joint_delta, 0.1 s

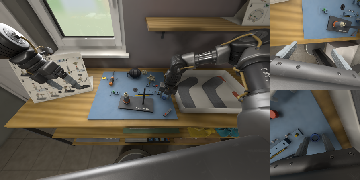R joints 103 38 -126 109 -60 1 8, 489 -298 848, 0 0 -100, -50 -87 0, 45. L joints 130 48 -112 120 -65 32 -32, 450 245 1097, 0 -31 -95, -34 -89 29, 110. Torso joints 708. Base. Head -9 50. Camera 127 -12 1401, 64 -10 -76, -16 -99 0

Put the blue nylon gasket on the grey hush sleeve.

R496499499497502497499500 B500500500
